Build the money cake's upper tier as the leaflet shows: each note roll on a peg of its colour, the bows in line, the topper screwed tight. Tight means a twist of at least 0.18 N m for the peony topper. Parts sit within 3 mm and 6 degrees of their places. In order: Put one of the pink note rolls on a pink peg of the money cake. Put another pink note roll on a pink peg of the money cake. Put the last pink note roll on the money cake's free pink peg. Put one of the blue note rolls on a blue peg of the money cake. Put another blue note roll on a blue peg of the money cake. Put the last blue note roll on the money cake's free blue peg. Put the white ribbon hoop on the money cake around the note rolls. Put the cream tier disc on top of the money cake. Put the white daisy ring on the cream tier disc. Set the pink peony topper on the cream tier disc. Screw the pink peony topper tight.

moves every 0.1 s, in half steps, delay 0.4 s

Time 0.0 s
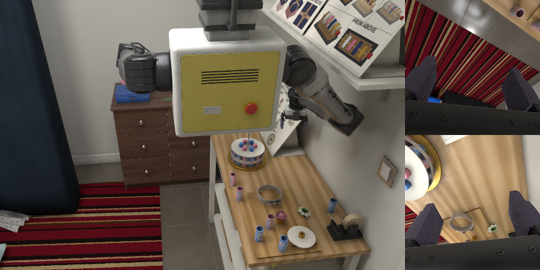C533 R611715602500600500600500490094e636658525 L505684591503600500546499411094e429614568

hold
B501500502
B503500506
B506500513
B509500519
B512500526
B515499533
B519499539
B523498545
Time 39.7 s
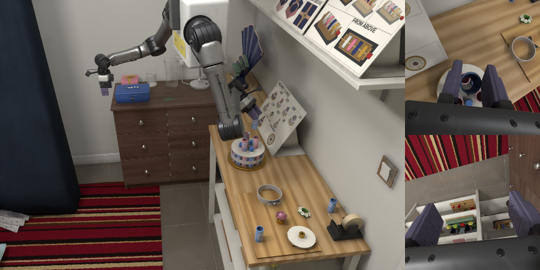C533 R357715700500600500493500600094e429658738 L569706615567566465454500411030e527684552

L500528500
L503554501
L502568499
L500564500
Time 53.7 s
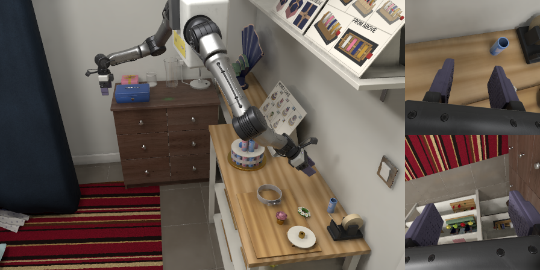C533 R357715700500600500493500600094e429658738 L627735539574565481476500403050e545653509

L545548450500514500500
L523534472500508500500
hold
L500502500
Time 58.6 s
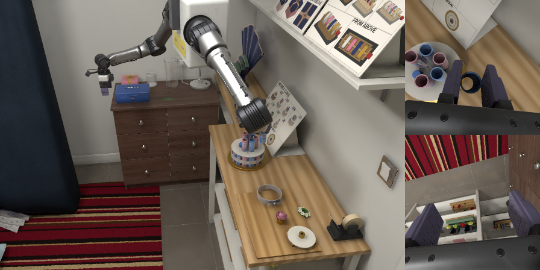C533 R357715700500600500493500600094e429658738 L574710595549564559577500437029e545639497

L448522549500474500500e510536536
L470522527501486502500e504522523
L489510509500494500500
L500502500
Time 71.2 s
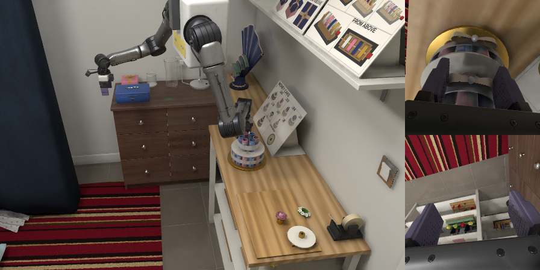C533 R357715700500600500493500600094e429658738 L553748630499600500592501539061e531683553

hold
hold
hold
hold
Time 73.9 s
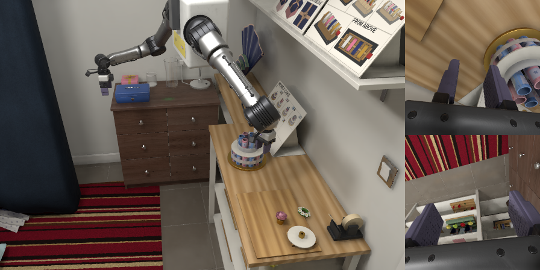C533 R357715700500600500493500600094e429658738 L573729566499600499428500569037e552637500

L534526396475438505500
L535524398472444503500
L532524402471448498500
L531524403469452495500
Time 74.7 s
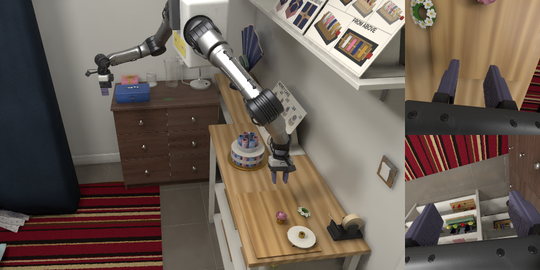C533 R357715700500600500493500600094e429658738 L586740523504595470401500486037e553632498

L535524402469466483500
L536526400471470482500e488538514
L538528399473476481500e484548521
L530534410478482483500
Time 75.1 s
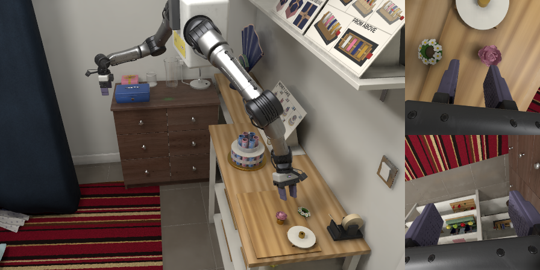C533 R357715700500600500493500600094e429658738 L593745503522585452409500458037e552635499

L524536427485488486500
L513526460
L504512486
L500502500
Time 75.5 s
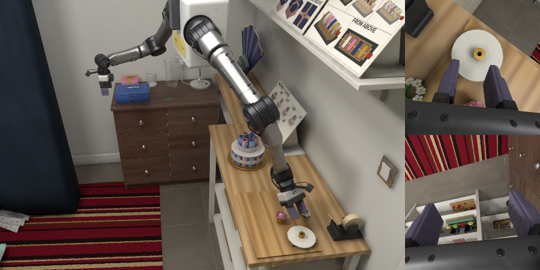C533 R357715700500600500493500600094e429658738 L600750482541571443419499441037e550644504

hold
L500504500
L500526500
L501546502500500500477
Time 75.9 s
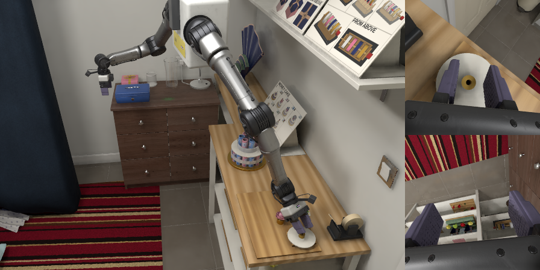C533 R357715700500600500493500600094e429658738 L603754474547566441422500438037e549649507

L499542505
L498522504
hold
hold
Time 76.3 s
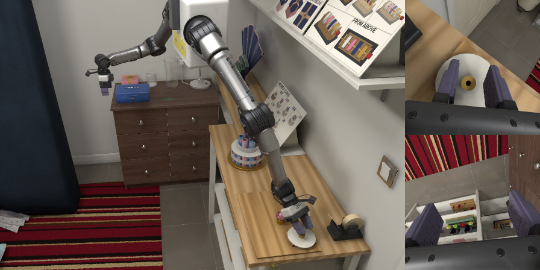C533 R357715700500600500493500600094e429658738 L603757474547566441422500438037e549654512

hold
hold
hold
hold
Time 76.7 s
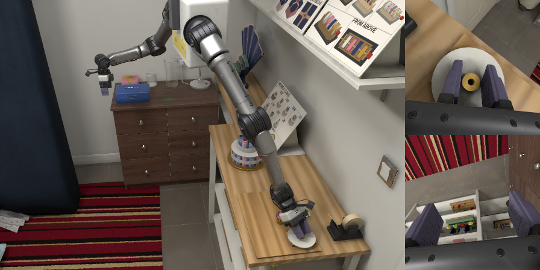C533 R357715700500600500493500600094e429658738 L603762474547566441422500438023e549658516

L499470505500498500500
L496438514500496500500
L492412530500488500500
L484412556500480500500
L477426583500472500500
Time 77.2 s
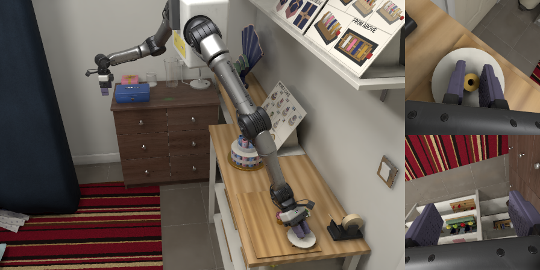C533 R357715701500600500493500600094e429658738 L602760476547566441422500438022e549655513

L474440597500468500500
L473456607500464500500
L471468612500462500500
L470476613500462500500
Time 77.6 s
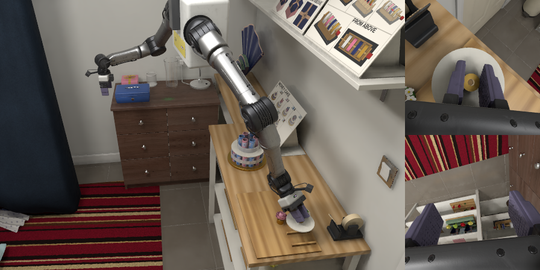C533 R357715700500600500493500600094e429658738 L599743486554566447430500428022e549636498

L471478615501462497500e495502499
L469480616502462499500e497508502
L467482617500462500500
L469480616500462500500
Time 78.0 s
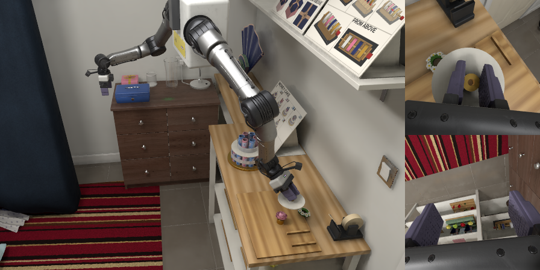C533 R357715700500600500493500600094e429658738 L594736508565566462450499413022e548631494

L468480614500462500500
L467480613500462500500
L466480615502462499500
L468480614502462499500
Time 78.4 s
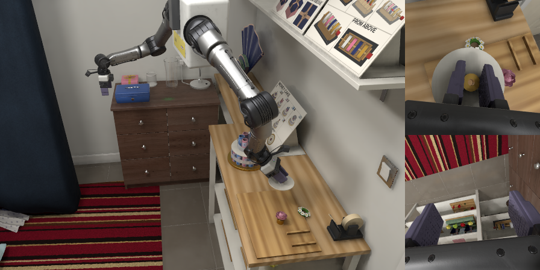C533 R357715700500600500493500600094e429658738 L587731531573566481475500403022e548633496

L466480615500462500500
L466480615500462500500
L466478615500462500500
L465478614500462500500
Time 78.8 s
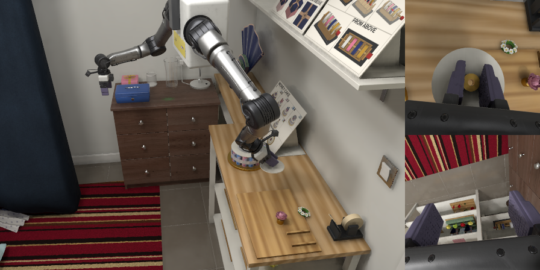C533 R357715700500600500493500600094e429658738 L580727555576566501502500400022e551637499

L464480612500462500500
L469482600502466499500
L473486581501472502500e512522532
L483490550501484502500
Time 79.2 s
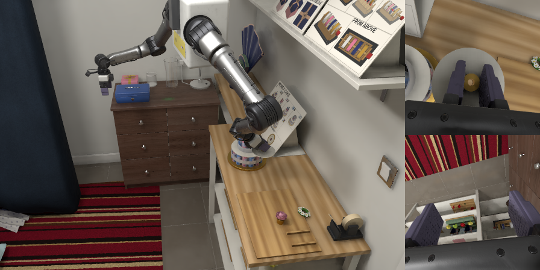C533 R357715700500600500493500600094e429658738 L573723578572566521528499404022e555642506

L493496523500492500500
hold
L501500502
hold
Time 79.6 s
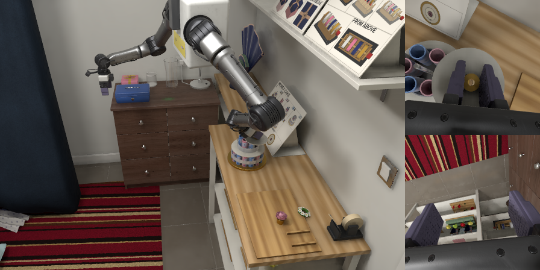C533 R357715700500600500493500600094e429658738 L568720595567566535546500411022e558646513

hold
L493500520
L486502543
L484502559
L484502559
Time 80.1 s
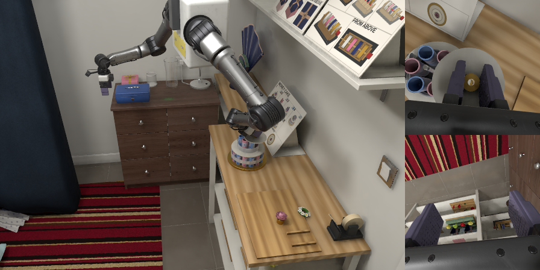C533 R357715700500600500493500600094e429658738 L568720596567565536548500412022e559647513

L483502554
L482502552
L487502538
L495502519
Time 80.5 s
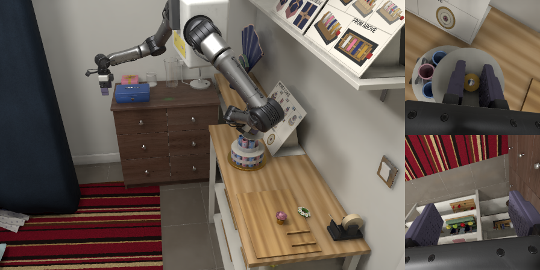C533 R357715700500600500493500600094e429658738 L565720606567565536547500412022e560653522

L499504505
L500508500
L500516500
L500520500
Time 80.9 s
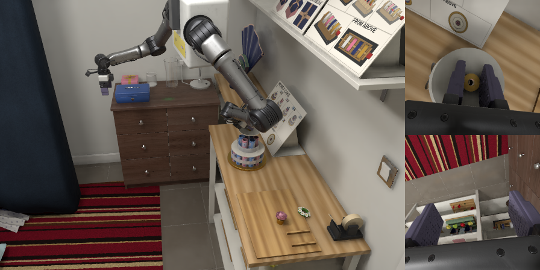C533 R357715700500600500493500600094e429658738 L563720614567565536547500412022e561657529

L500514500
hold
L500500500
hold
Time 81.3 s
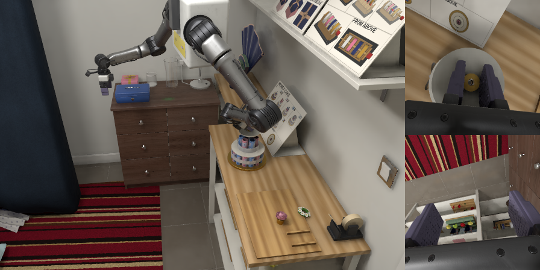C533 R357715700500600500493500600094e429658738 L563723614567565536547500412022e560658529

L500504500
L500524500
L500540500500500500515
L498534501500500500512
L500516500
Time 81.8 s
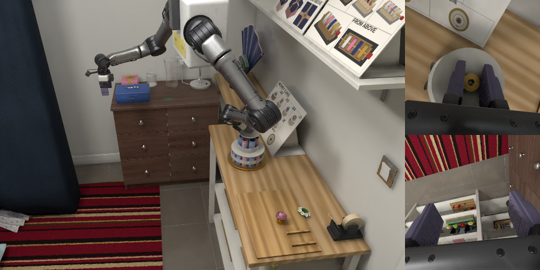C533 R357715700500600500493500600094e429658738 L563724614567565536547500412022e560658530

hold
hold
L500500500
hold
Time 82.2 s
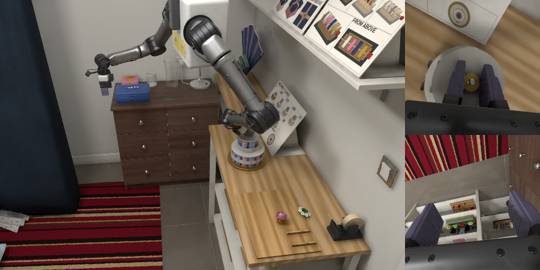C533 R357715700500600500493500600094e429658738 L563730614567565536547500412023e559660532

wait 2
L501468497
L504436491500502500500
L518420468498508501500
L534430443498512504538
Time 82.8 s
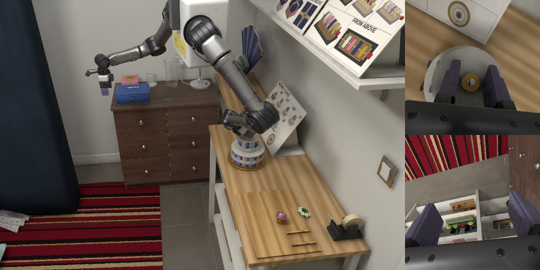C533 R357715700500600500493500600094e429658738 L563730614567565536547500412034e559660531

L545466420496518505500
L552504404493520504500
L555530400493522504500
L556536399496522505500
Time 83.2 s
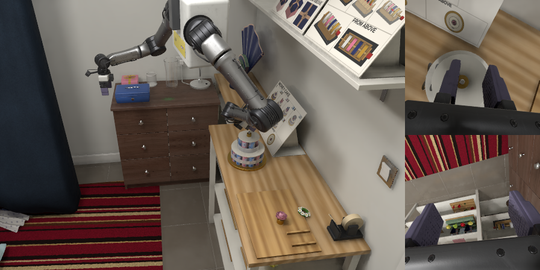C533 R357715700500600500493500600094e429658738 L566717609567567532543500410034e561653524

L555538400496524505500
L554538398496522505500
L552538399495522508500
L554536398495522508500e484476470
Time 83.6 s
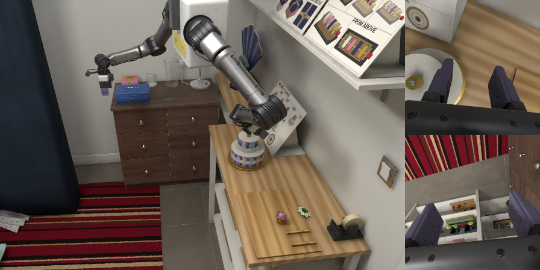C533 R357715700500600500493500600094e429658738 L577720589569570519530497405061e560644512

L553536401497522506500
L552538399497522506500
L551538402497522506500
L553536401497524506500
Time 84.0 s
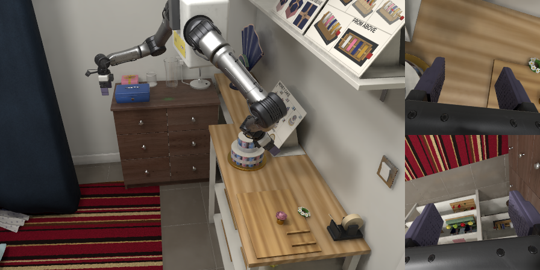C533 R357715700500600500493500600094e429658738 L588728568568573506514495401072e557638505

L551536402497524506500
L553538401497522506500
L551540402497522506500
L551546405497522506500
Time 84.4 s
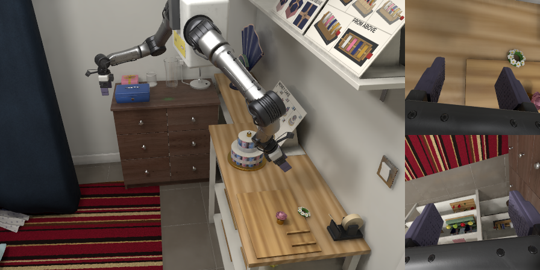C533 R357715700500600500493500600094e429658738 L598736547564576494499494400072e556635502

L548554411497520506500
L543564419497518506500
L531572438499514505500
L519572461499510503500
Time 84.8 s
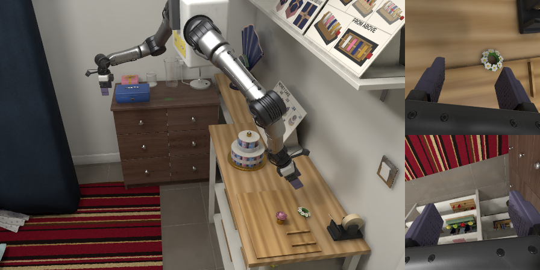C533 R357715700500600500493500600094e429658738 L609744527559579483483491402072e557636504

L506548483
hold
hold
L500500500
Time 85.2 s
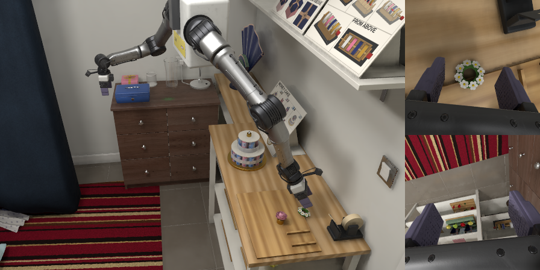C533 R357715700500600500493500600094e429658738 L616758514554581476473490404072e559647514

hold
hold
L501524502
L501544502501500502473
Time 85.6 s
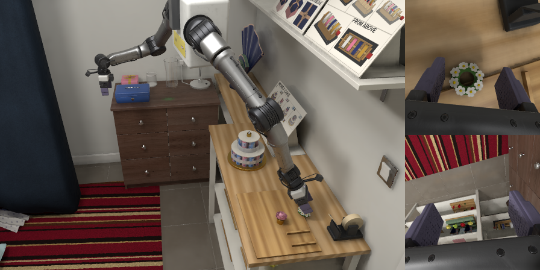C533 R357715700500600500493500600094e429658738 L616760513554581476473490404072e558649516

L498540504
L497520499
hold
L500502500
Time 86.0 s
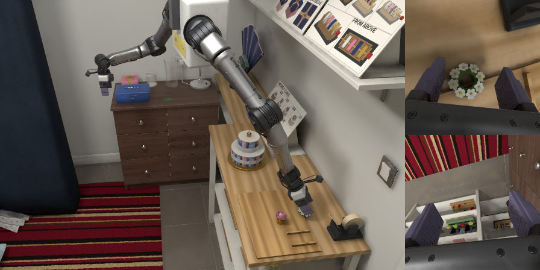C533 R358715700500600500493500600094e429658738 L617763513554581476473490404072e558650517

hold
hold
hold
hold
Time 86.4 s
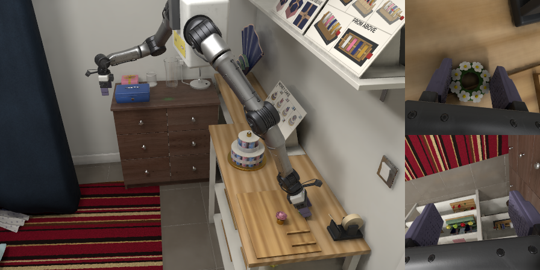C533 R357715700500600500493500600094e429658738 L616767513553581476473490404055e557656523

L491474517499496498500e499474463
L481446535501492497500
L471430557500486496500
L461434576501482495500
L451444594503480494500
L449448598503478494500
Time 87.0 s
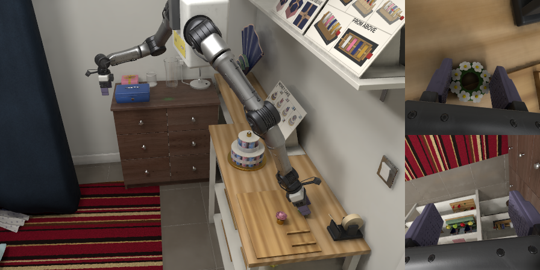C533 R357715700500600500493500600094e429658738 L614763516555581477475490404054e557651516

L450452597502478492500
L450454600502478492500
L448454601503478494500e494498494
L448454601503476494500
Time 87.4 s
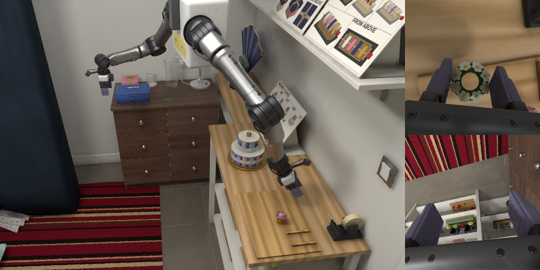C533 R357715700500600500493500600094e429658738 L605750533560578486488492401054e557642507

L447456599503476494500
L446456602505478492500
L446454602506478494500
L448454601504478495500
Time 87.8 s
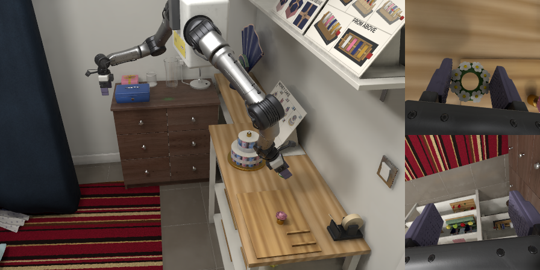C533 R357715700500600500493500600094e429658738 L595740553566575497503493400054e556641506

L447456599503478494500
L448456601505478492500
L445456600506478494500
L447456599506478494500e507530535
